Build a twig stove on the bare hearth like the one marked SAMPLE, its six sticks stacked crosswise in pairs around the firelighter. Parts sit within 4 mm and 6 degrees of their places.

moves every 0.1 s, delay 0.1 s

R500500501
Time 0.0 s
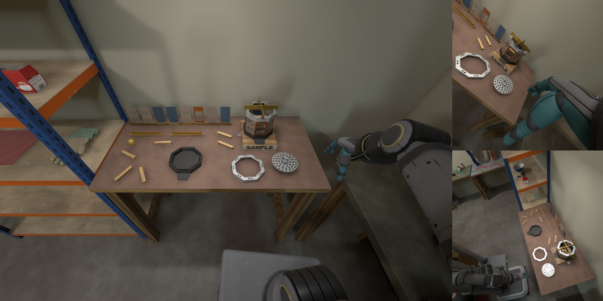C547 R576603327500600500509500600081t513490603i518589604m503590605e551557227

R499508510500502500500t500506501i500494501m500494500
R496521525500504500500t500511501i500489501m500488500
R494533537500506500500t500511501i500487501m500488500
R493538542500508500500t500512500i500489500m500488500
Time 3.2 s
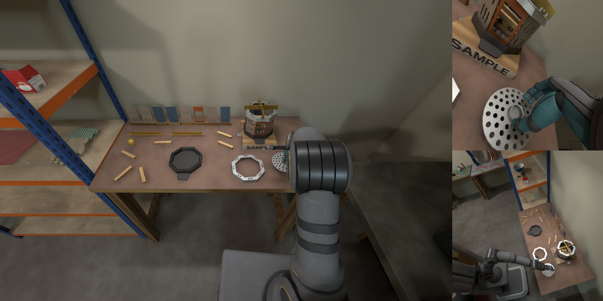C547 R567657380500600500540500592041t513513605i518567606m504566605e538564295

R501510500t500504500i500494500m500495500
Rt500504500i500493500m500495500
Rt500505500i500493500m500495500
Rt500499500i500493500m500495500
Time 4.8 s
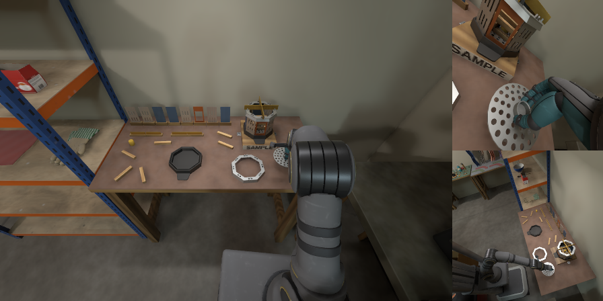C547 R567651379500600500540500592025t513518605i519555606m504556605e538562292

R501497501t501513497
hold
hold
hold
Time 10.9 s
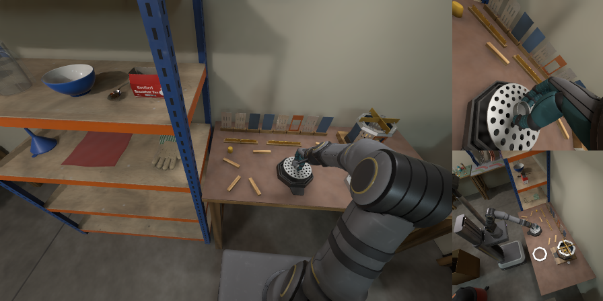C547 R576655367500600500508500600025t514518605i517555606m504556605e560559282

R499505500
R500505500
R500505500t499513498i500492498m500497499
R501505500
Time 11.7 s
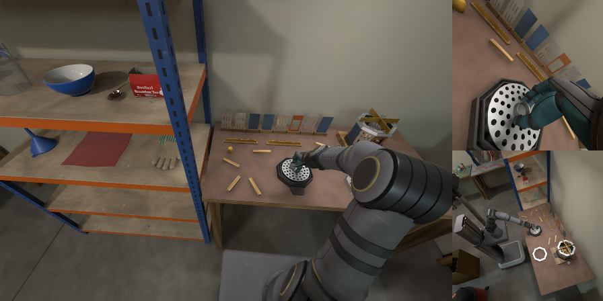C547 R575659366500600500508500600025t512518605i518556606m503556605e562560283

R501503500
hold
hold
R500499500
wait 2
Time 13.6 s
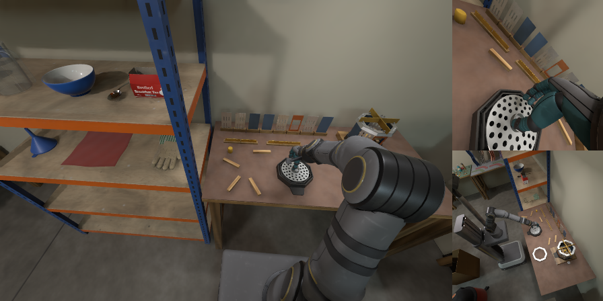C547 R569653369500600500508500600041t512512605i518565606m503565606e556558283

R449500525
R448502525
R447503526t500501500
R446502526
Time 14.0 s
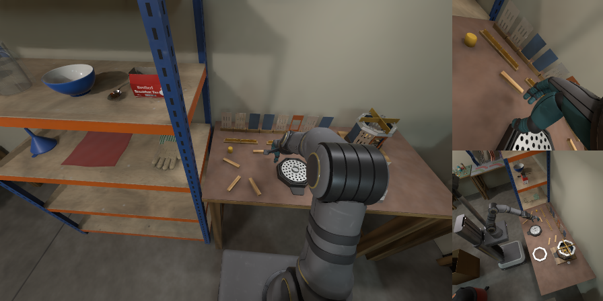C547 R551652379500600500508500600041t512512604i518566605m503566606e544560288

R446502525
R447502525
R448503525
R448503525501501500500
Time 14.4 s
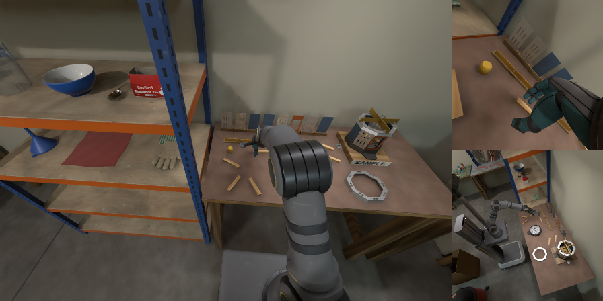C547 R531653388500600500508500600041t512513604i518566605m503566606e531565294

R448503525
R448502525
R452502523
R459502520
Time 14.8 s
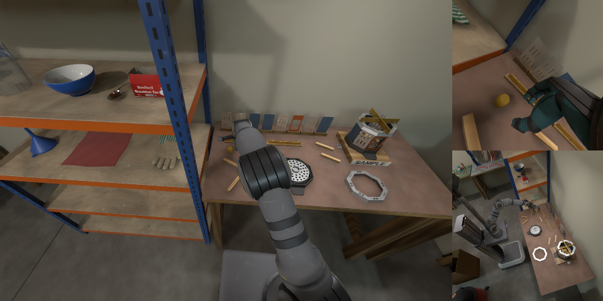C547 R509655399500600500509500600041t512513604i518566605m503566606e516577300

R475501512
R490500505
hold
R501499500
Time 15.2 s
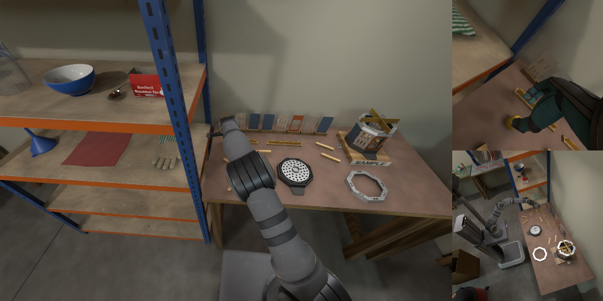C547 R502655402500600500509500600041t512513604i518566605m503566606e513582302

hold
R501500499
R504504494
R507507488
R506506489499500500500
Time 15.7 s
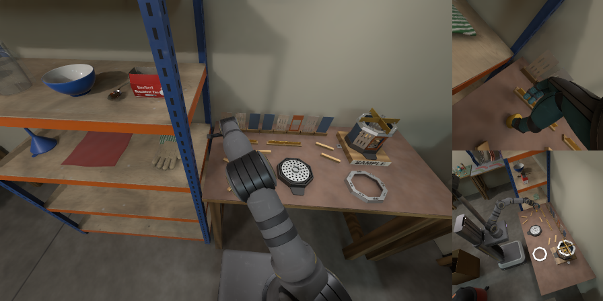C547 R503656401500600501509499600041t512513604i518566605m503566606e513581302

hold
hold
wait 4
R502499500
hold
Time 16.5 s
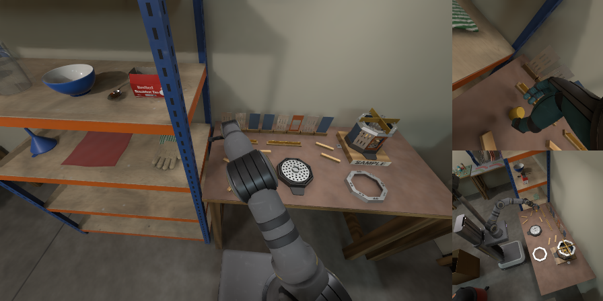C547 R504657398500600500509500600041t512513604i518566605m503566606e513579300

hold
hold
R500507500t500503500i500497500m500496499
R500514499501500500500t500505500i500495500m500494499
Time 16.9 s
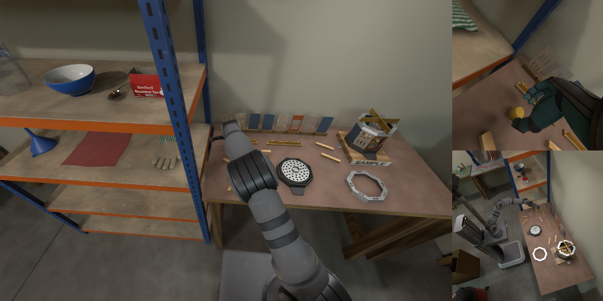C547 R504658398500600500509500600039t512514604i518565605m503566605e513580301

R500518499m500495500
R500515500t500504500i500495500m500496500
R501509500t500504500i500496500m500496500
Ri500496500m500495500
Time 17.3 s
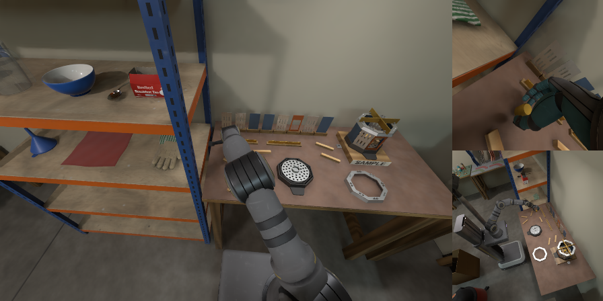C547 R504663398500600500509500600029t513518604i518560605m503560605e513582302

Rt500504500i500496500m500495500
Rt500504500i500496500m500495500
R500500500t500504500i500496500m500495500
Rt500499500i500496500m501500500
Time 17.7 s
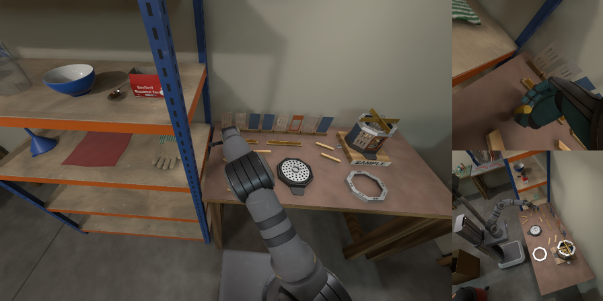C547 R504664398500600501509499600020t513522605i518555605m503554605e512582302

Rt500499500i500496500m500501500
Ri500495500
Ri500495500
Ri500495500
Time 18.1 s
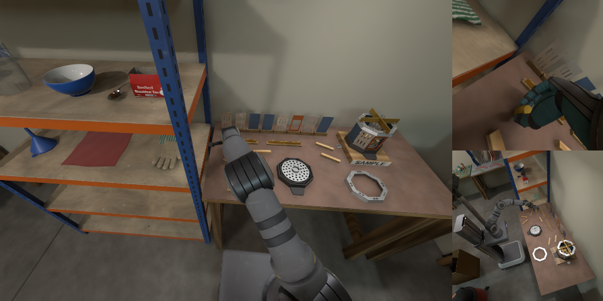C547 R504664398500600500509499600019t513521605i518550605m503555605e512582302

Ri500495500
Ri500495500
Rt500504499i500497499m500498499
Rt501510498i499495498m500496499
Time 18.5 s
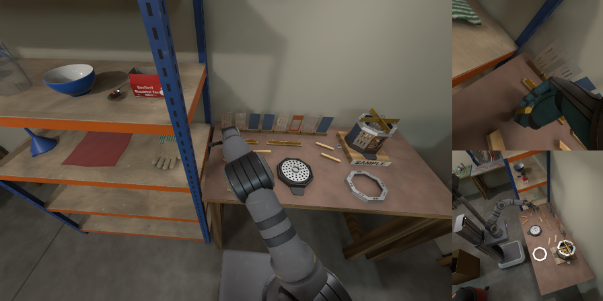C547 R504664398500600500509499600016t513521605i518544606m503555605e512582302

Rt500506500i500498500m500495500
hold
Rt499502501m500496501
Rt500503500m500495500
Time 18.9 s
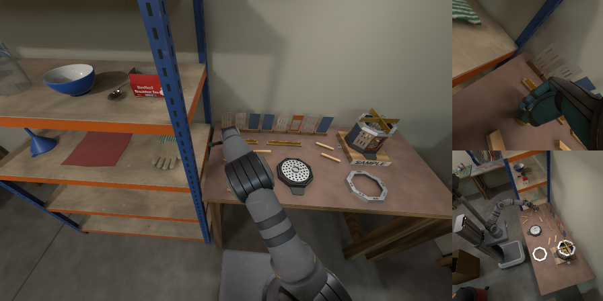C547 R504664398500600500509499600006t513528604i518542605m503550605e512582302

Rt500505500m500494500
Rt500505500m500494500
Rt500504500m500495500
Rt500505500
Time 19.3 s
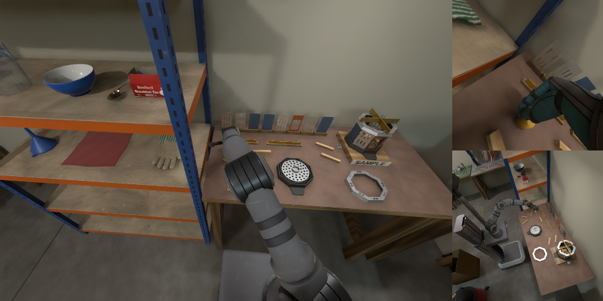C547 R504664398500600500509499600000t513532605i518542605m503544606e512582302

Rt500504499i499497499m500498499
Rt501511496i499492497m501496498
Rt502515494i499489495m501495497
Rt502516493i499489495
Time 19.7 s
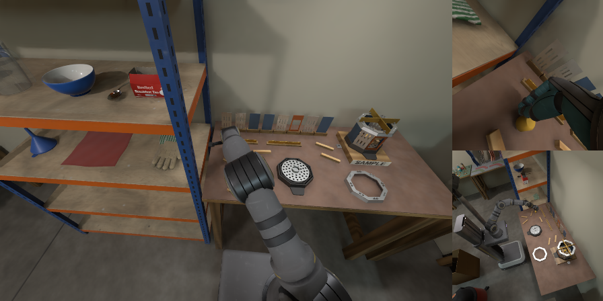C547 R504664398500600500509499600000t512536604i518541605m504540605e512582302

Rt502512495i498492496m500497498
Rt501503499i498498499m499500500
Rt500500499i499499499
R501499500t500494500i500504501m500506501
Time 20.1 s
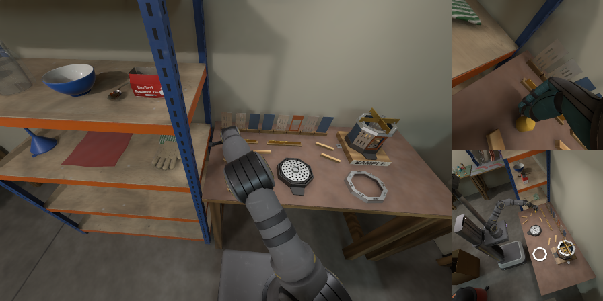C547 R504664398500600500509499600000t512536604i518542605m503541605e512582302

Rt500484501i501515502m499518502
Rt500478501i501520501m500521502
Ri500518499m500519499
Ri499512499
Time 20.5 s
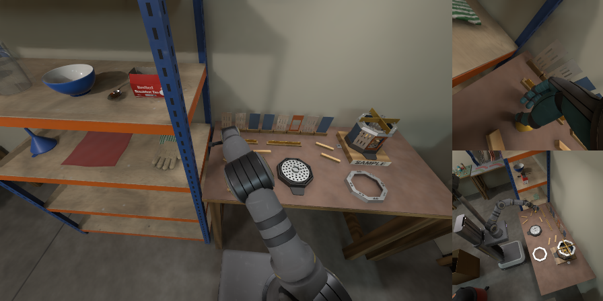C547 R504664398500600500509499600031t512517605i519560606m503561606e512582302

Rt501496500i499506499
hold
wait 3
R501498500
R501496500
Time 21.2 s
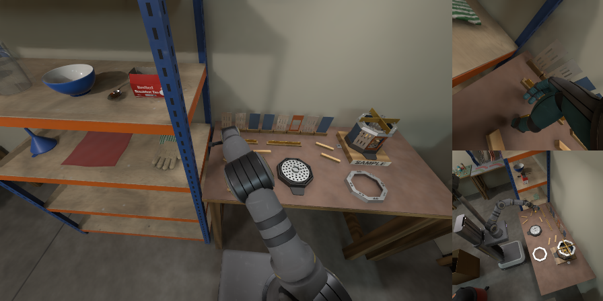C547 R504664398500600500509499600041t513513605i518566605m503566605e512582302

R501491500
R501486500
R501480500
R501477500499499501500
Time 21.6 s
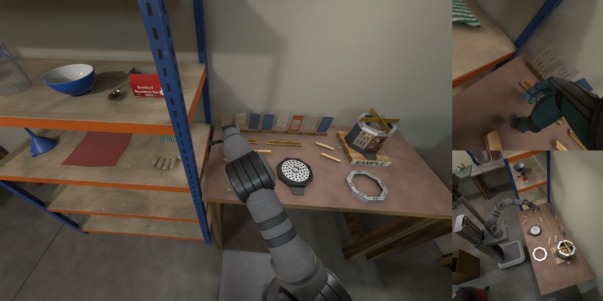C547 R504660398500600501509499600041t513513605i518566605m503566605e513580301

R501483500
R502492500
R501498500500500500500
hold
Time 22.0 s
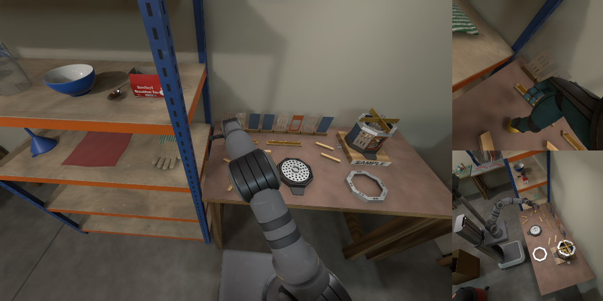C547 R504655398500600500508500600041t513513605i518566605m503566605e514578300

hold
R508500493
R515500488500501500500
R514500489
hold
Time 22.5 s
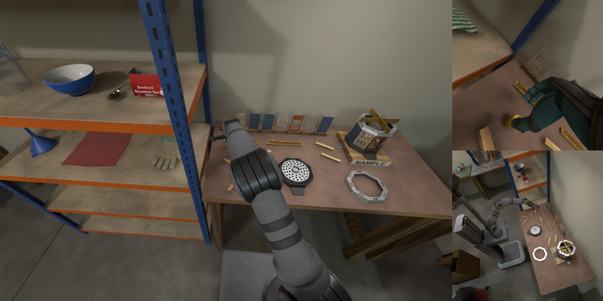C547 R506655396500600500508500600041t513513605i518566605m503566605e515576299

hold
R501499500
hold
R501501500t500505500i500497500m500498501
R501510501t500507500i500495500m500496501
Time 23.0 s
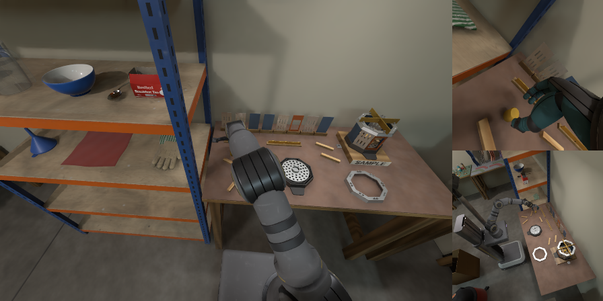C547 R508655395500600500509500600041t513513605i518566605m503566605e516575298

R501519501501500499500i500495500m500495500
R501522501t500505500i500495500m500494500
R501519500t500505500i500495500m500494500
R501511500i500495500m500495500
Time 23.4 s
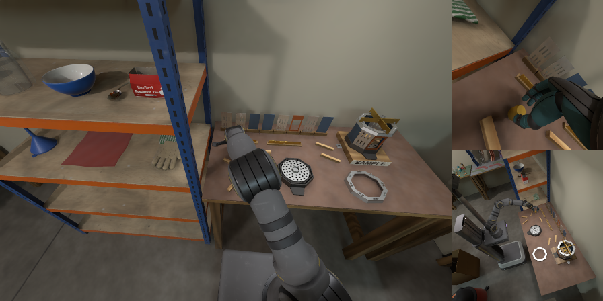C547 R508661395501600501509499600028t513520605i518560605m503560605e515577299

R501505499t500505500i500495500m500494500
Rt500505500i500495500m500494500
Rt500505500i500494500m500494500
Rt500504499i500497499m500499499
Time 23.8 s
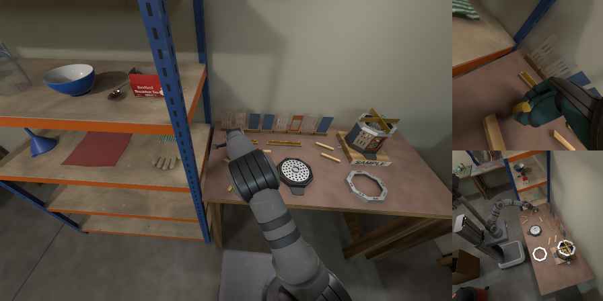C547 R508663395501600501509499600018t513523605i518554606m503554606e514578300

Rt501511497i499494498m501498498
Rt501517494i499491496m501496497
Rt501517494
Rt501517494i499489496m500493498
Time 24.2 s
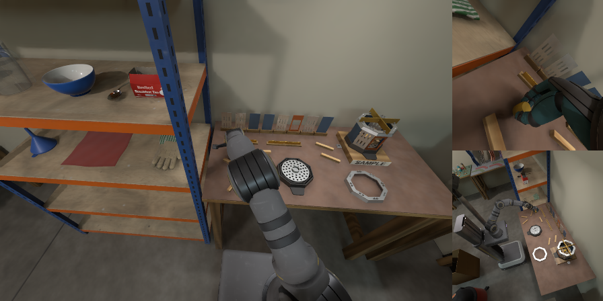C547 R508664395501600501509499600017t513525605i518554605m504554605e514578300

R502498500t501515495i499490497m500494498
R505489499t501512497i500491498
R511479496t501510497i500492498m500495498
R526475489t500509498i500493499m500496499
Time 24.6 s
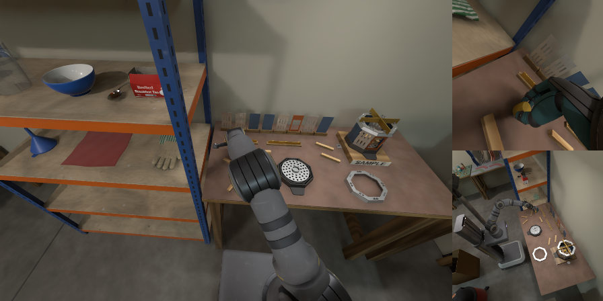C547 R509661395501600501509499600017t513525605i518554605m503554605e515578300

R542478482499499500500t500509498i499494499
R554484478t500508498i499495499
R558489476m501497499
R559491475t501508498
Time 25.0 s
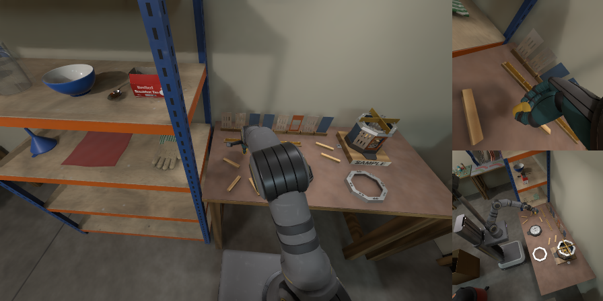C547 R524654388501600500508500600017t513524605i518554606m503554605e523568295

R559492475
R559492475t500507498
R559492476499499501500t500507498
R559492476i500496498
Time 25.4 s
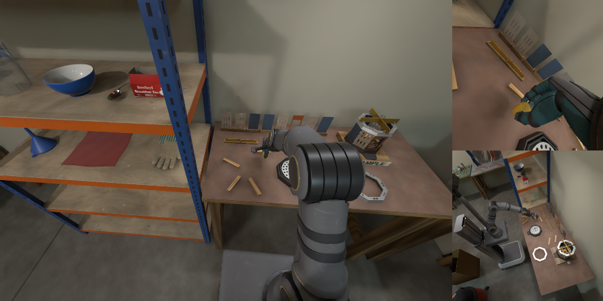C547 R548651378500600500507500600018t513524605i518554606m504554605e542559288

R559492476
R557494476i500496499
R552497478
R538505484
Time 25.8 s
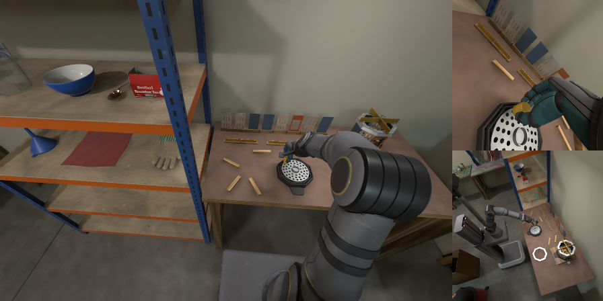C547 R567649370500600500507500600018t513524605i518554605m504554605e551557282

R523511491e513503500
R511511496e507503503
Re502501502
hold
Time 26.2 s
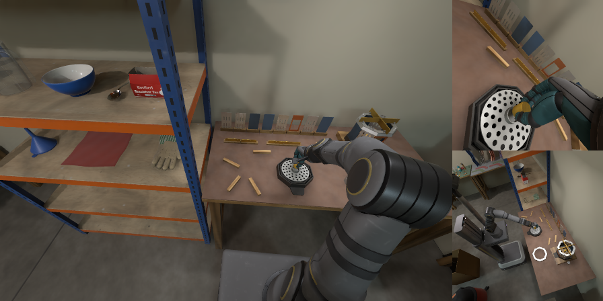C547 R575652366500600500507500600017t513524605i518554606m504554605e557558281

hold
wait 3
R499500501
hold
hold
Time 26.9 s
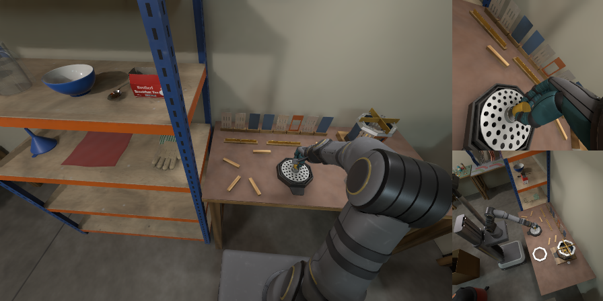C547 R575652366500600500507500600017t513524605i518554606m504554605e557558281

hold
R501501500
R501502499
R501503498
R500504498
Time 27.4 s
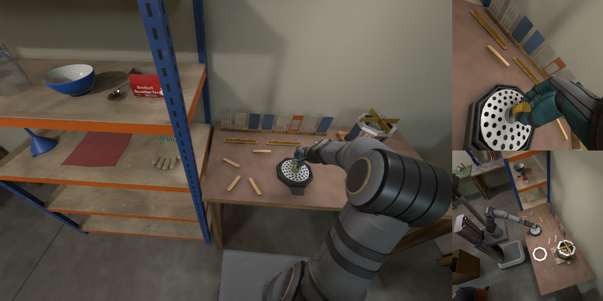C547 R575652366500600500507500600017t513524605i518554606m504554605e557558281

R500505498t501507499
R501506499
R501506500
R500505501
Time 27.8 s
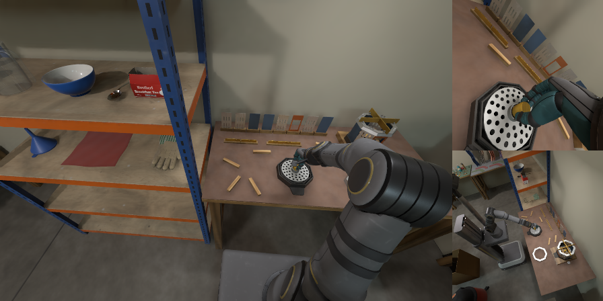C547 R575654366500600499507501600018t513524605i518554606m504554605e559558282

R500505501
R500505500
R501505500
R500503500
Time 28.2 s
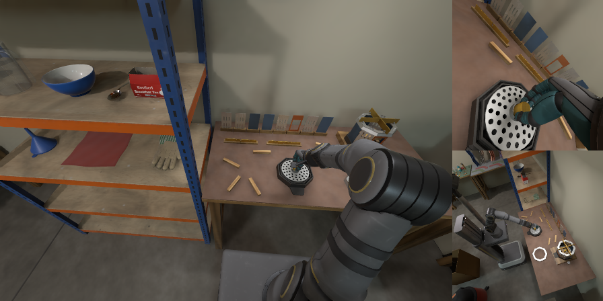C547 R575656366500600500507500600018t513524605i518554606m504554605e560559282

hold
R500500500
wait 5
Rt500504499i500498500m500499500
Rt500501500i500499500m500499500
Rt500499500i500501500m500501500
Rt500498500i500502500m500502500
Rt500498500i500503500m500503500
Rt500497500i500503500m500503500
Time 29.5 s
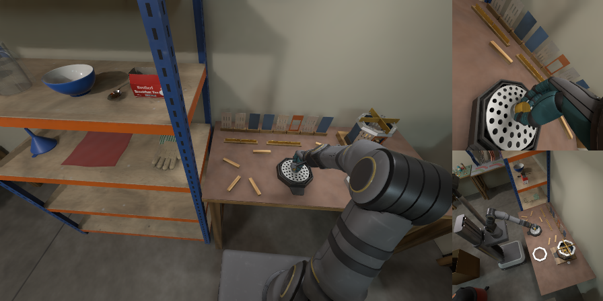C547 R575657366500600500507500600021t513522605i518556606m503556606e560559282

Rt500492500i500507500m500508500
Rt500493499m500506499
Rt500496499
Rm500501500
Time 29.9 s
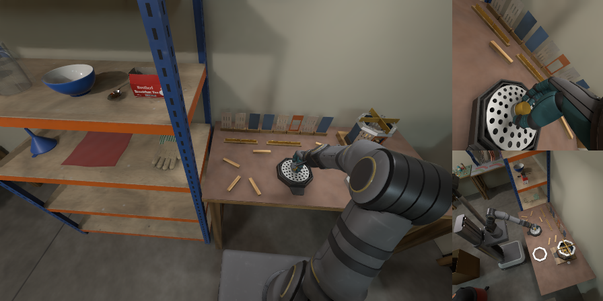C547 R575657366500600500507500600033t513516605i518562606m503562605e560559282

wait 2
R500499500
R500498500
R501494500
R501488500
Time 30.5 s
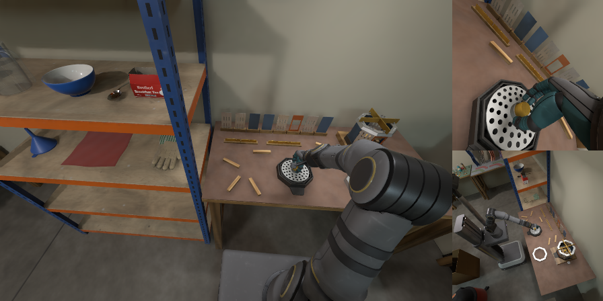C547 R575656366500600500507500600035t513515604i518563606m503563605e559559282

R498482500500498500500
R494478500500496500500
R482481498500491500500
R466488496500484500500
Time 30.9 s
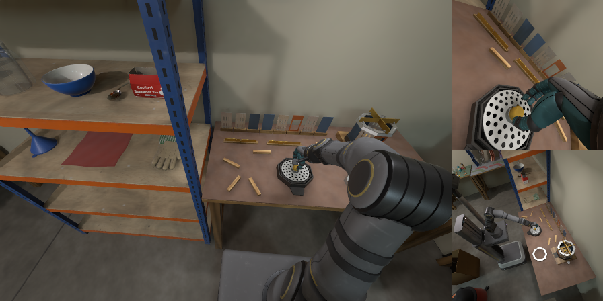C547 R574650366500600500504500600035t513515604i518563606m503563605e557557280

R453497494500477500500
R446504493500473500500
R445508493500472501500
R444510492500472501500
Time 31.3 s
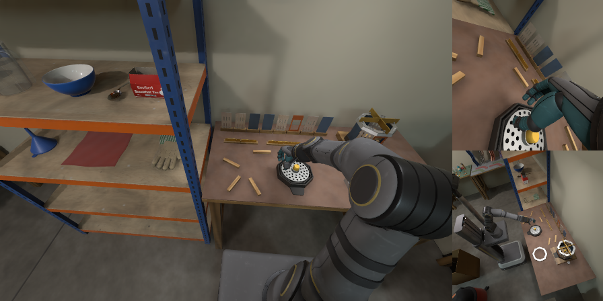C547 R554649363500600500470500596035t513515604i518563606m503563605e556556277

R444510492500472501500
R443509492500472500500
R443509493500472500500
R443509493500472500500
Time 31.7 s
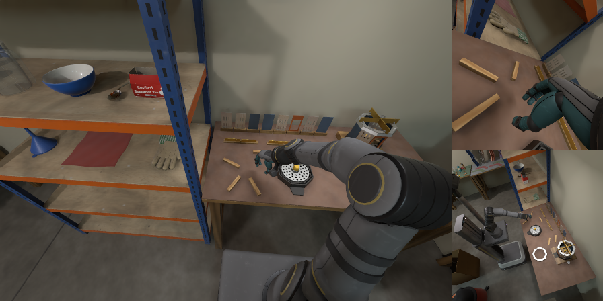C547 R535653361501600500442500581035t513515604i518563606m503563605e556557279

R446509493500475501500
R452508494500481501500
R464506495500488501500
R481503498
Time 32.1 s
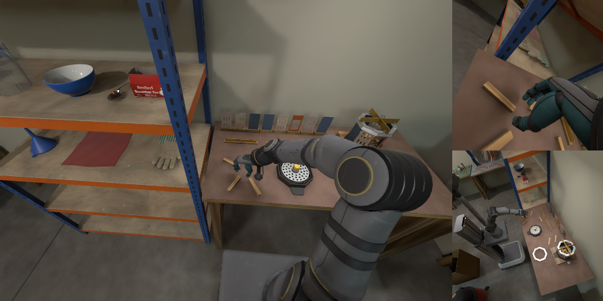C547 R515656358500600500421500561035t513515604i518563606m503563605e556560285

R494500500
hold
hold
R502511501t500505500i499493499m500495500
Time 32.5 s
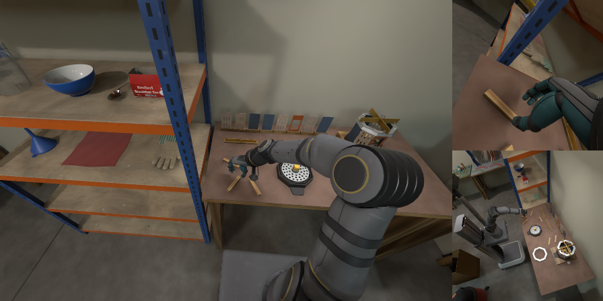C547 R512656358500600500419500559035t513515604i518563606m503563605e555560287

R502522501500501500500
R502527502i500493500m500494500
R502523501t500504500i500495500m500494500
R501514501i500495500m500494500
